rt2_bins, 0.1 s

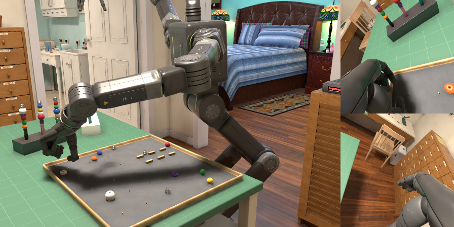R 417 -369 479, 0 0 -100, 100 0 0, 96, tips 15 -12 123, 21 106 124, 4 106 125, -13 107 122, -28 104 102. L 559 437 34, 0 0 -100, -75 66 0, 16, tips 17 -25 107, 17 -69 108, 7 -43 74, -10 -40 66, -21 -39 60. Base. Camera 479 1350 423, -24 -93 -28, -97 26 -1

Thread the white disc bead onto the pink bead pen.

0 128 128 128 128 128 128 0 128 128 128 128 128 128 128 128 128 128 128 128 128 128 128 129 134 126 129 129 127 212 128 128 128 128 128 128 128 128 128 128 128 128 128 128 128 128 128 128
